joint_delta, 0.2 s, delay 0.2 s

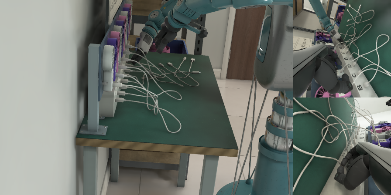R joints 87 22 -128 52 3 27 35, 642 -141 38, 56 9 -82, -15 99 0, 0, tips 19 37 106, 19 57 107, 6 44 74. L joints 112 60 -120 122 61 -29 -9, 497 191 201, 48 12 -87, -22 97 1, 18, tips 17 -24 106, 17 -70 108, 7 -44 75. Torso joints 293. Base. Camera 309 1539 605, 14 -91 -39, -98 -18 6

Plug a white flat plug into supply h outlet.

R497493501484501504502513t495487502i497513502m500500501 L500499499497503502497499t500500500i500500500m500500500 B500500500
